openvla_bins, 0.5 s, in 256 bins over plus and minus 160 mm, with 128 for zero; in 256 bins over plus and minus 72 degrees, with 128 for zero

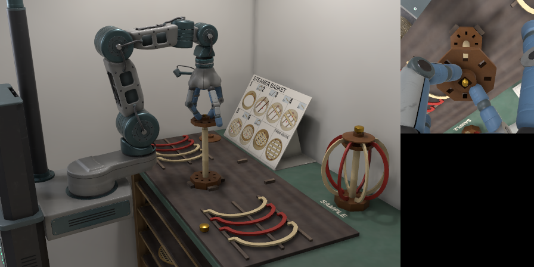R 18 -64 1587, 2 94 35, 91 -17 39, 22, tips 0 -23 157, 99 0 156, 0 17 157, -99 0 156. Base. Camera 753, -2 -94 -35

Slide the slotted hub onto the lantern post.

128 136 131 128 128 128 11 128 128 128 128 128 128 128 128 128 128 128 128 128 128 128
